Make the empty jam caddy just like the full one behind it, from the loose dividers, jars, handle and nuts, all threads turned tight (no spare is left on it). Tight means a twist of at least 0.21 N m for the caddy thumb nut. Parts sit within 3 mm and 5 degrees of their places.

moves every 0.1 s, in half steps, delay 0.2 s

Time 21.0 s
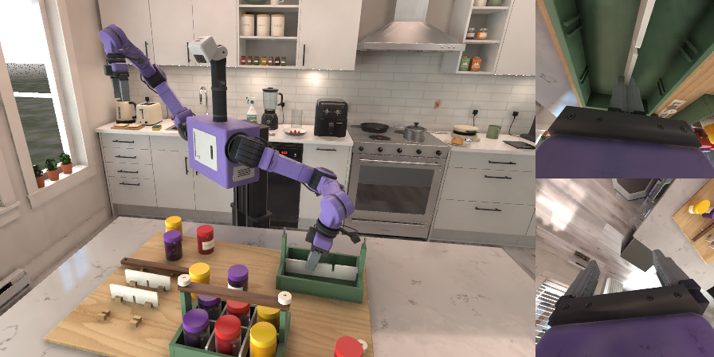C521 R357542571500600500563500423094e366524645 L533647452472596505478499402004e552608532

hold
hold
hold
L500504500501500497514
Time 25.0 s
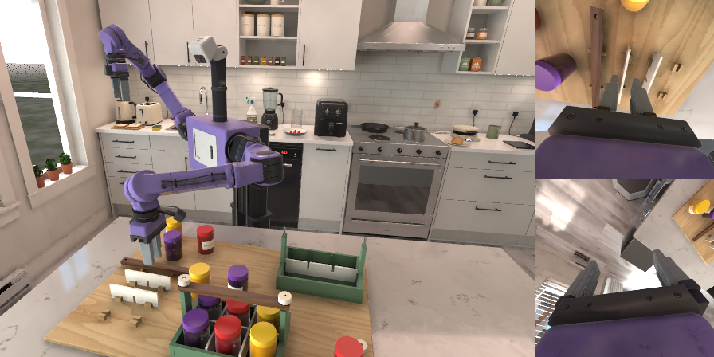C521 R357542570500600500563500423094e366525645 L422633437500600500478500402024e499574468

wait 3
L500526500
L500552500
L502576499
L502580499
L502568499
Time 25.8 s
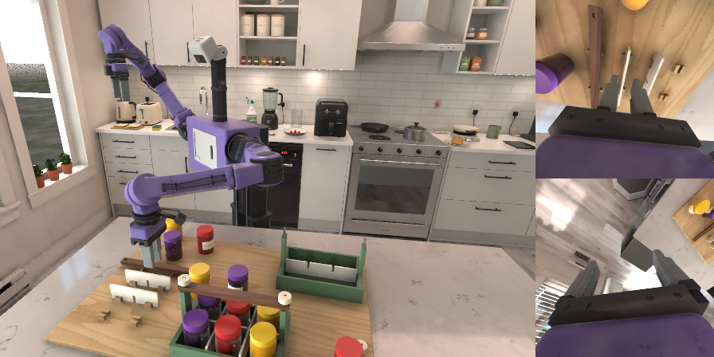C521 R357542571500600500563500423094e366525645 L422638437500600500478500402024e499576468

L500548500
L498524501
hold
hold
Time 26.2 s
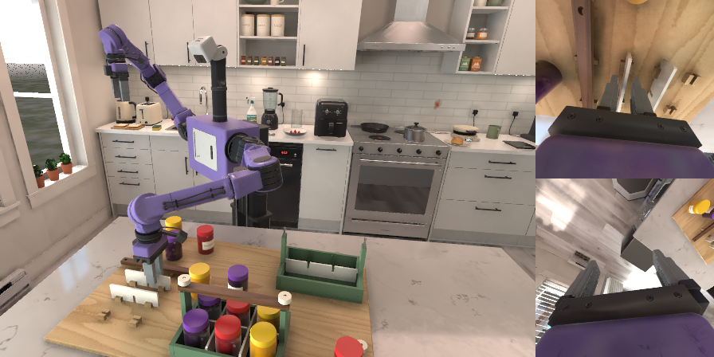C521 R357542570500600500563500423094e366525645 L422650437500600500478500402024e498579468

L501500502
L500500500499500498476
hold
L500500500
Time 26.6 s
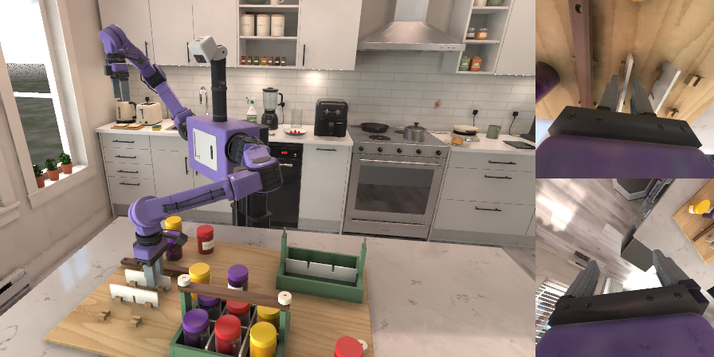C521 R357542570500600500563500423094e366525645 L422650437500600500478500402024e498579468

hold
hold
hold
hold
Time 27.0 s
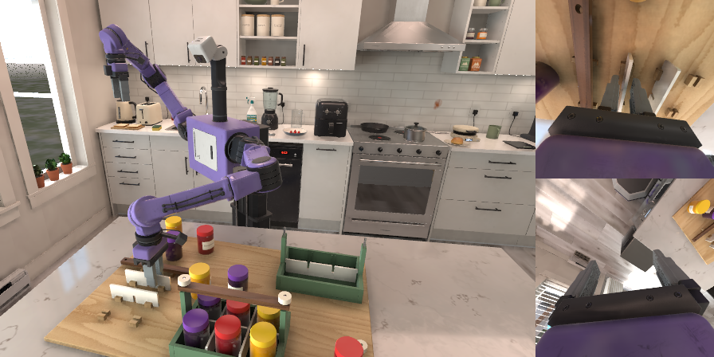C521 R357542570500600500563500423094e366525645 L422650437500600500478500402004e498579468

hold
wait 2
L500476500
L503450501500502500500
L516420500500506500500
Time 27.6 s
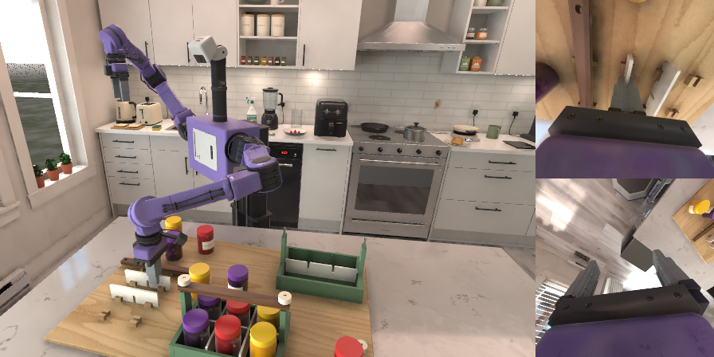C521 R357542570500600500563500423094e366525645 L422650437500600500478500402004e498578468

L533404502500512500500
L557396502500520500500
L576400504500526500500
L595416505502534499500
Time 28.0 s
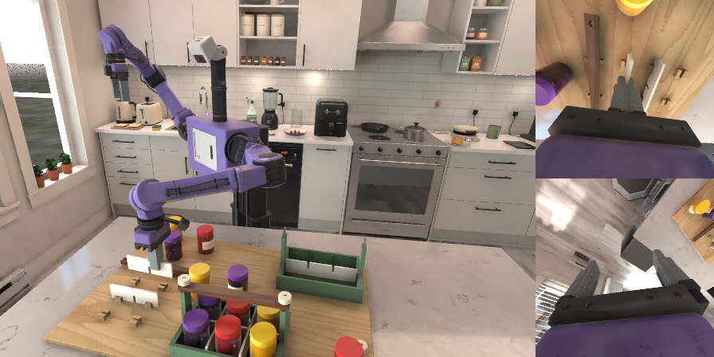C521 R356542570500600500563500423094e366525645 L426634437500600499472499404004e504575470

L610434506502538499500
L619452505501542497500
L624462507501544497500
L628468505501546497500
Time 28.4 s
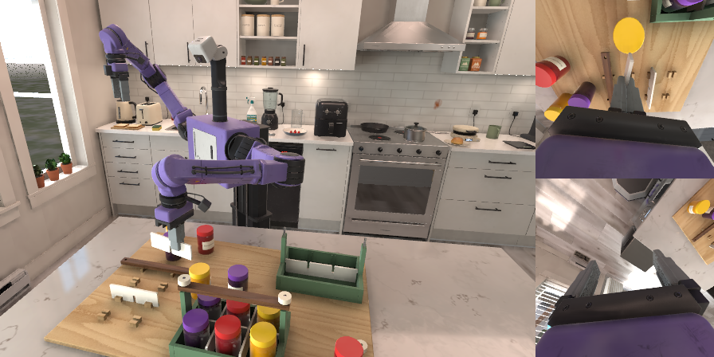C521 R357542570500600500563500423094e366525645 L445620438499600499451499413004e520579476

L629470506501546497500
L628470505501546497500
L627470507501544497500
L628468505501544497500e556510557
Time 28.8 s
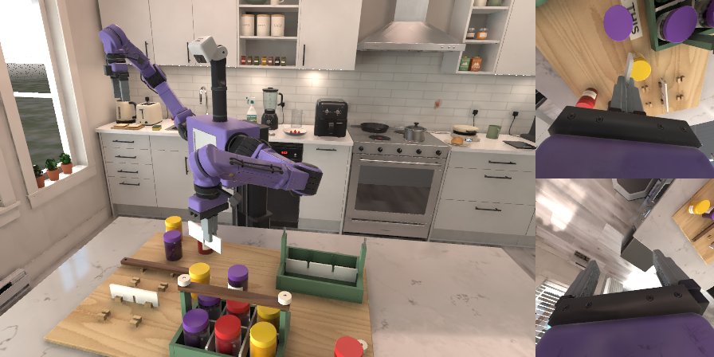C521 R357542570500600500563500423094e366525645 L467615439499600499429499430004e532590484

L629468506501544497500e560488564
L630468505501546497500e557470566
Re498500501 L629468506501546497500e555456572
L628468505501546497500e550452570
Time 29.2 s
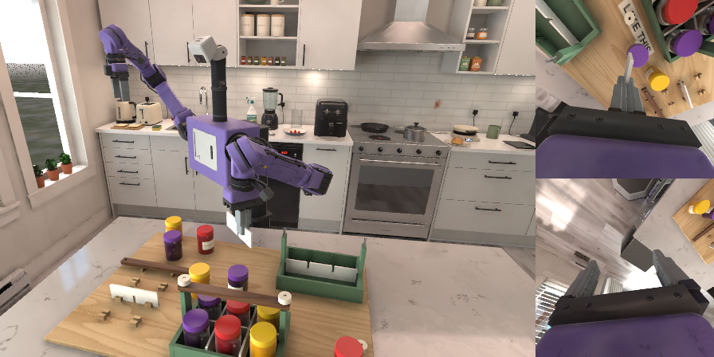C521 R357542570500600500563500423094e366525645 L490609440499600500412499452004e542590496

Re500502500 L628474505499544498500e543450574
L620488504499542498500e535466568
L611510505499540498500e529478566
L602540505499538498500e523502556
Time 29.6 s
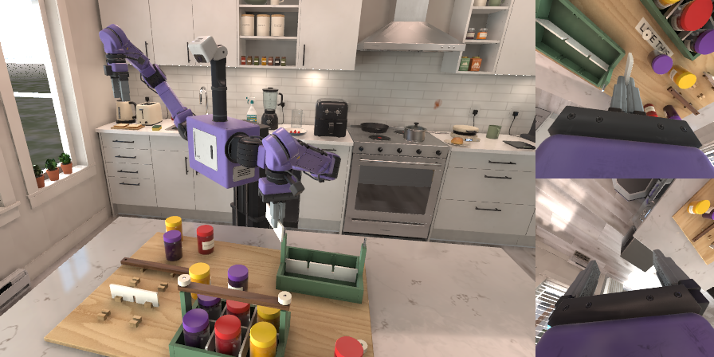C521 R357542570500600500563500423094e365525645 L512605441499600500403499478004e550582509

L599566503499534498500e520516555
L596580502500532500500e515526549
L594586503500532500500
L593584504500532500500
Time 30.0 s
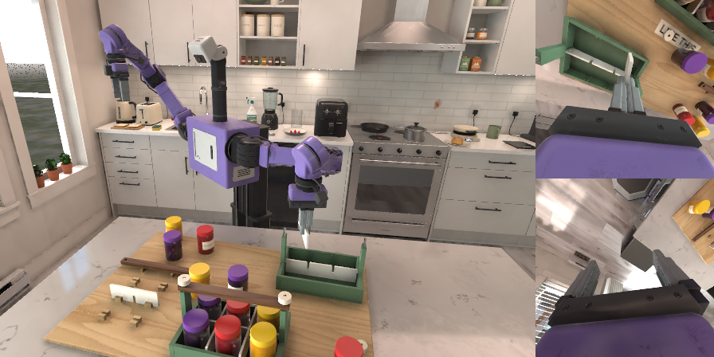C521 R357542571500600500563500423094e366525645 L530614442500600500400500500004e554584518

L586580505499532498500
L565568504499524498500
L543556503499516498500
L519540501
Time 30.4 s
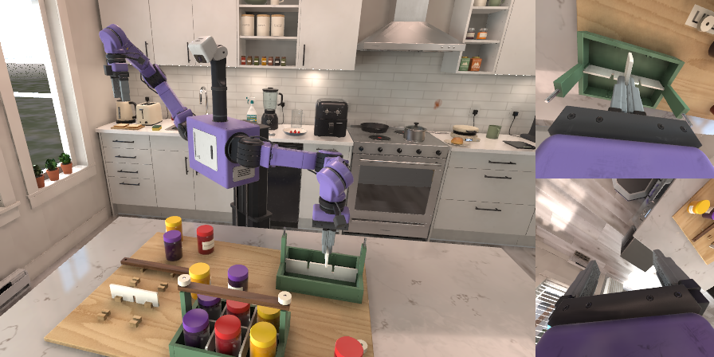C521 R357542570500600500563500423094e365525645 L546629442500600500402500519004e555588525

L507528500
hold
L500506500
hold
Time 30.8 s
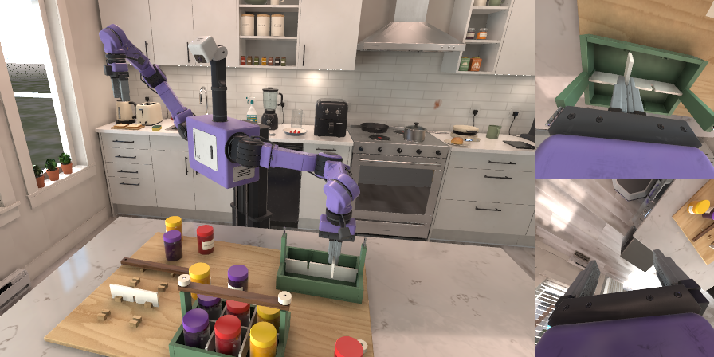C521 R357542570500600500563500423094e365525645 L548635442500600500402500522004e555591526

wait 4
L503504501
L505510501
L505522501
L503530501
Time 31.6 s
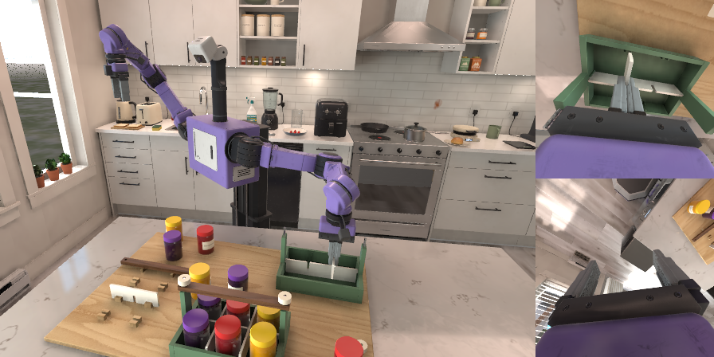C521 R357542570500600500563500423094e366525645 L548636442500600500402500522004e555591526

L500532500
L500526500
L500516500
hold
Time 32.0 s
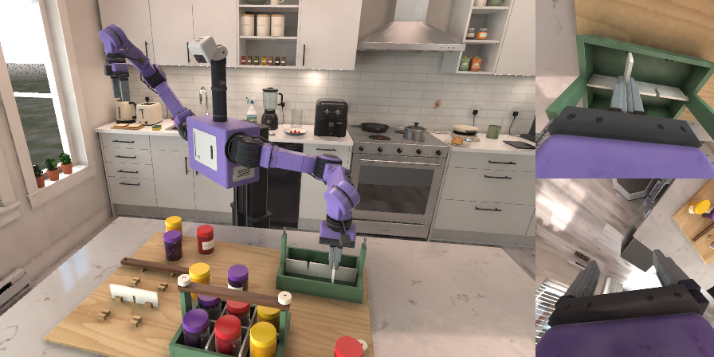C521 R357542570500600500563500423094e366525645 L549641442500600500402500522004e555593526

hold
hold
L500516500498500501500
L499530498
L499536498498500501500
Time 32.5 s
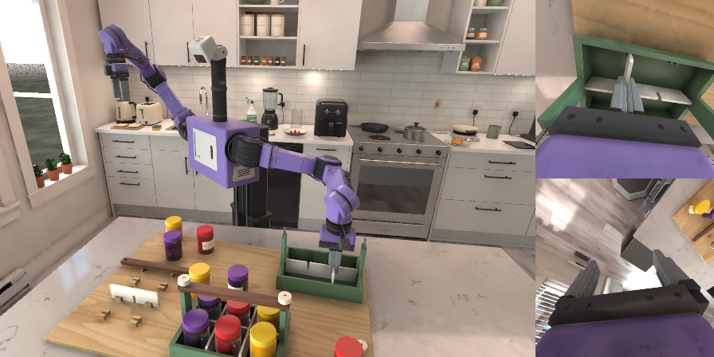C521 R357542570500600500563500423094e366525645 L549642442500600500402500522004e555594526

L500528500
L500516500
hold
L498502501
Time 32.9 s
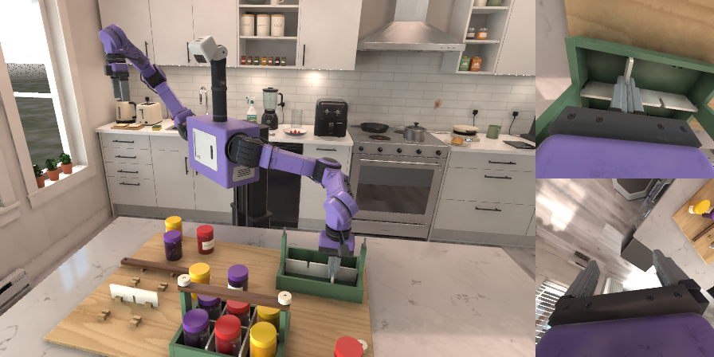C521 R357542570500600500563500423094e366525645 L549648442500600499402500522004e555597527

L500502500498500501500
hold
hold
L500502500498500501514
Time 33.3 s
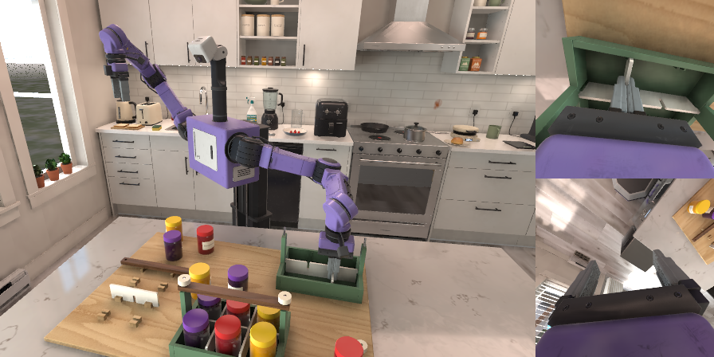C521 R357542571500600500563500423094e365525645 L549648442500600499403500522004e555597526

hold
hold
hold
L500494500
